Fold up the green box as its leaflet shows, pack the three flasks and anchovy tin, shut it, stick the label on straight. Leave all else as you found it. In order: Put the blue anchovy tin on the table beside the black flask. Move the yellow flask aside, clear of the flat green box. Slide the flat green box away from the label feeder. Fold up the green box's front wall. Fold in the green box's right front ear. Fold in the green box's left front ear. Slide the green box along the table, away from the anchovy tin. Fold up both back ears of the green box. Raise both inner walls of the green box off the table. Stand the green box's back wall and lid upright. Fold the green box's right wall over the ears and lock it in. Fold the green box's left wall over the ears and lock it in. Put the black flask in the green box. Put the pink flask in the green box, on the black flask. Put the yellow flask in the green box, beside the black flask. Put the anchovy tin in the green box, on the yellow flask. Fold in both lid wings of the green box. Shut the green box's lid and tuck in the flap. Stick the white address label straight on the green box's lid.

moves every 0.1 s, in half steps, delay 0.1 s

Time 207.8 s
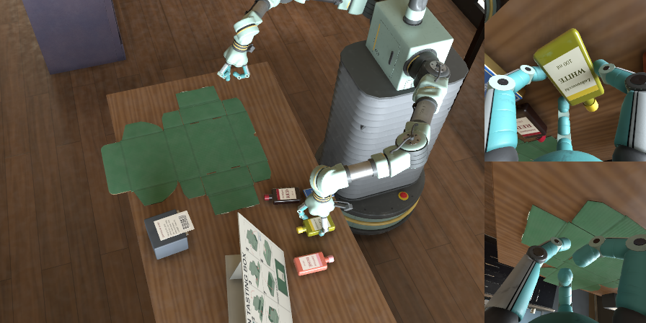C553 R489870636471595491530500405009t500500646i516510608m484509608e544811702 L565890485500600500529500404063t500548647i529480646m472480646e633817506

hold
L504496502500500500500
hold
Lt500489499i500504500m500504500
L502496502t500501500i500500501m501500500
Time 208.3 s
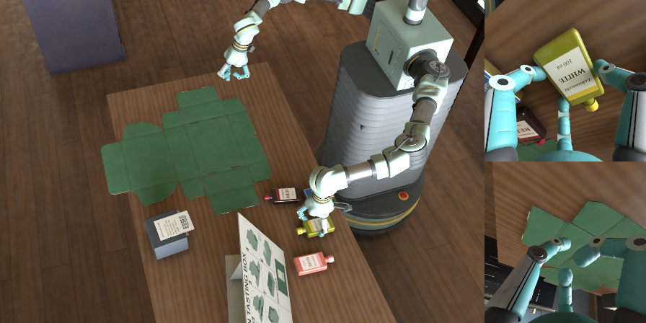C553 R489870636471595491530500405009t500500646i516510608m484509608e544811702 L565890485500600500530500404063t500548647i529480646m472480646e632818506

Lt500502500i502499500m499499500
Lt500503500i503500500m497500500
Lt500503500i504499500m495499500
Lt500507500i513495500m487495500
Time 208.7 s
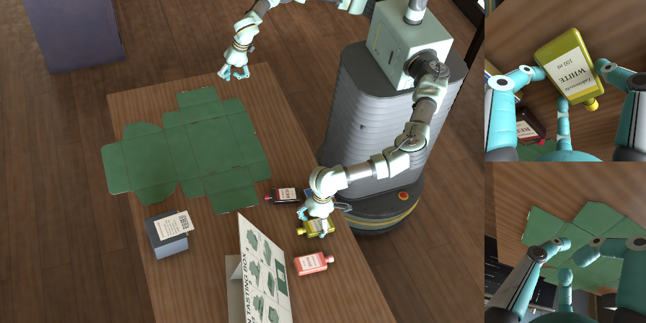C553 R489870636471595491530500405009t500500646i516510608m484509608e544811702 L565890485500600500530500404067t500552647i530479646m471478646e632818506

Lt500509500i516493501m484493501
Lt500505500m486495501
Lt500500499i508497500
Lt500495500
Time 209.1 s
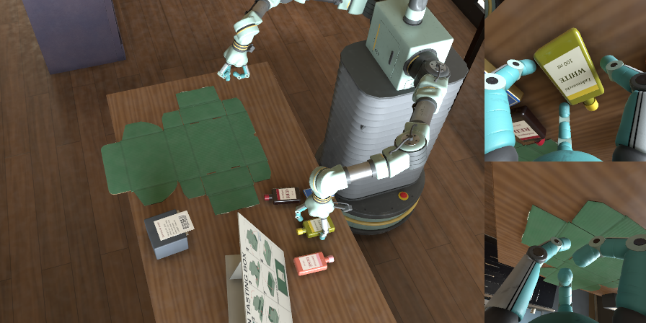C553 R489870636471595491530500405009t500500646i516510608m484509608e544811702 L565890485500600500530500404093t500559647i545473647m455473647e632818506

Lt500496500
hold
hold
L497468508
L491440515500500502500
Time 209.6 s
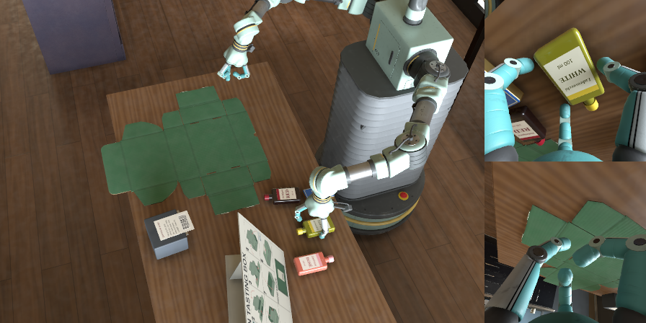C553 R489870636471595491530500405009t500500646i516510608m484509608e544811702 L565890485500600500530500404093t500555647i547472646m453473647e632818506

L476422530498500506500e487460509
L461426545497500510500e479460512
L441442564495500512500
L428454577495500514500
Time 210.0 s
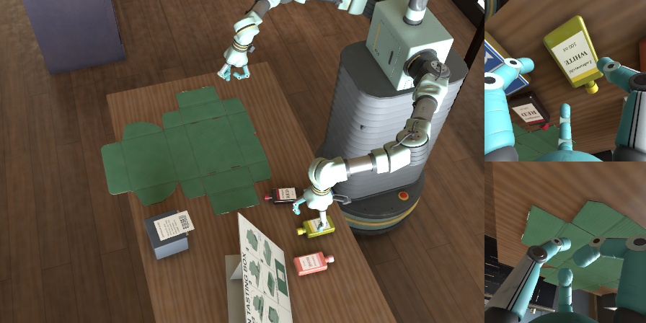C553 R489870636471595491530500405009t500500646i516510608m484509608e544811702 L562881488498600499530500404093t500555647i547472646m453473647e632813507

L417466588495500516500
L413470594495500518500
L409472595495500520500
L408474597495500520500
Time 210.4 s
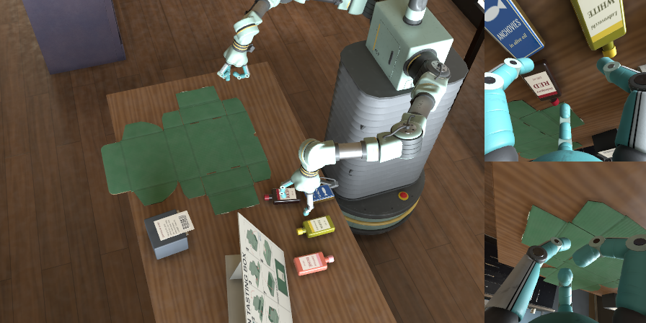C553 R489870636471595491530500405009t500500646i516510608m484509608e544811702 L550875500490599496530499405093t500555647i547472646m453473647e626810510

L408474597495500520500
L408474597495500520500
L408474597495500520500
L415476592495500518500
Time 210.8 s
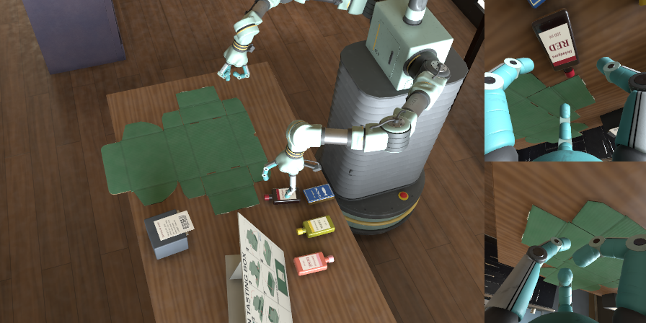C553 R489870636471595491530500405009t500500646i516510608m484509608e544811702 L535872515480598493530499405093t500555647i547472646m453473647e618809515

L437482567
L465488540
L489492515500500504500
hold
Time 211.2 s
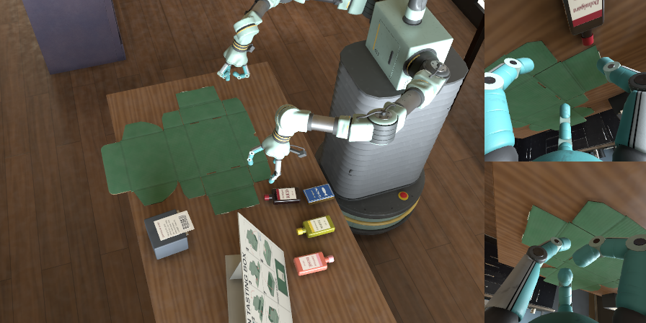C553 R489870637471595491530500405009t500500646i516510608m484509608e544811702 L523869527473596491530499405093t500555647i547472646m453473647e609808522

hold
hold
L502498502t500495501i499501501m501501501
Lt500475505i492504505m508505505
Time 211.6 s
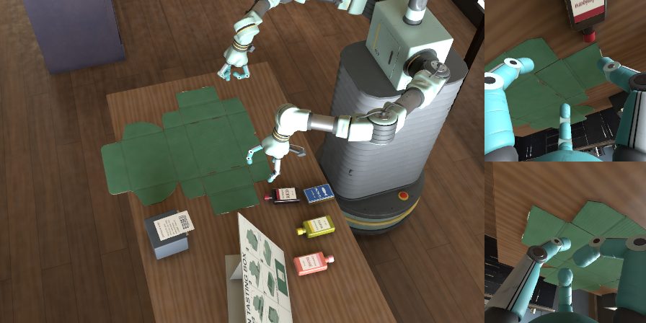C553 R489870636471595491531500405009t500500646i516510608m484509608e544811702 L523869527472596491530500405093t500555647i547472646m453473647e609808521

Lt500452503i480509508m519512508
Lt500434492i473512508m526516508
Lt500437481i474511504m525516504
Li480509501
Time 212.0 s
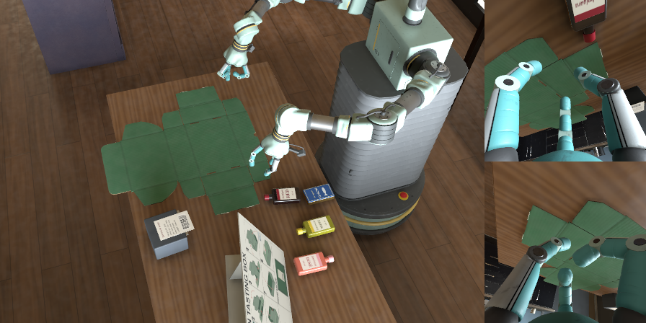C553 R489870636471595491530500405009t500500646i516510608m484509608e544811702 L523869527472596491530500405044t500511651i533478654m466481655e609808521

Li489505500m510506499
Lt500495497i494504499m505503499
Lt500504503i494505492m511506490
Lt500521512i496506476m505502476
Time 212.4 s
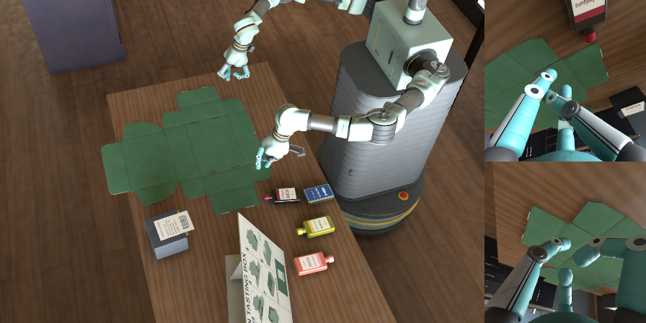C553 R489870636471595491530500405009t500500646i516510608m484509608e544811702 L523869527472596491530500405030t500471634i515486656m483491655e609808521

Lt500524511i503503460m502500460
Lt500522509i508499464m491494462
hold
Lt500513506i501497486m501497486
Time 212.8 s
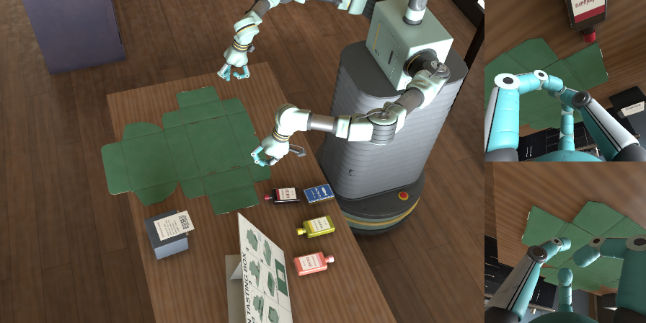C553 R489870636471595491530500405009t500500646i516510608m484509608e544811702 L523869527472596491530500405015t500484640i515494623m486496623e609808521

Lt500506502i502498494m498498497
Lt500503500m499499499
R502518502 L502518502
R502554502 L500554502m499499499
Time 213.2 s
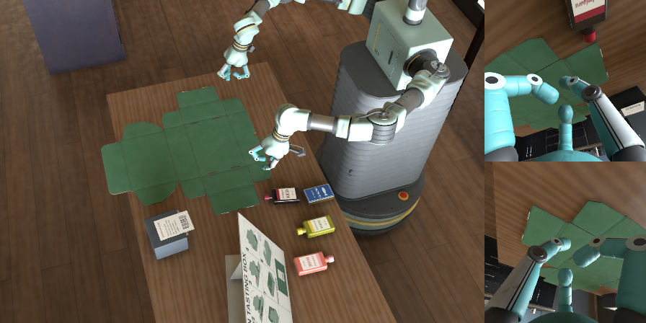C553 R489870636471595491530500405009t500500646i516510608m484509608e544811702 L523869527472596491530500405009t500499647i516491609m485491609e609808521

R500586502 L500588504
R500600500500502498500 L500604504
R500592500 L500596506
R502574498 L502578506
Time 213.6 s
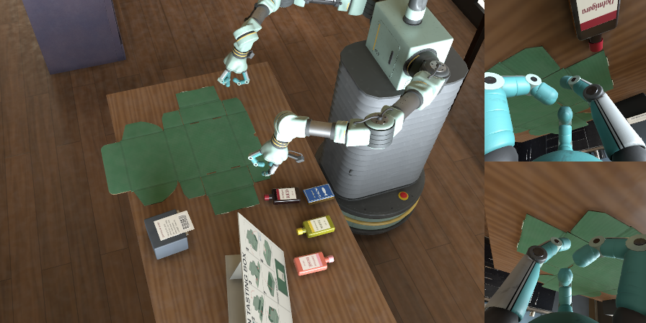C553 R489880637472595491530500405009t500500646i516510608m484509608e544817702 L522880527472596491530500405010t500500646i517490608m484490608e608814521

R504556498 L502558504
R504540500 L504542504
R504528500 L504528502
L502514502
